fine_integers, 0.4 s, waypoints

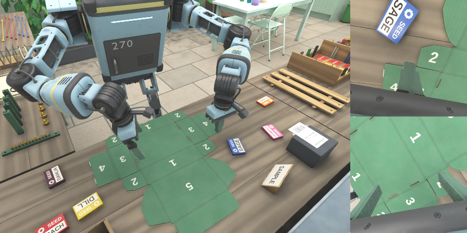R 562 -118 108, 1 29 -96, 98 -20 -4, 110. L 579 193 64, 1 0 -100, 11 -99 0, 0. Base. Camera 1037 -188 634, -69 29 -66, 39 92 0
56156,-11775,10775,-22600,-18369,-2849,11000,57895,19311,6407,-31324,-1790,-97,0,0,0,0

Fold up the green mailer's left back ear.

58256,-7725,5525,-19076,-21362,-3297,11000,58473,19203,5197,-31327,-1799,-174,0,-4,1,-1
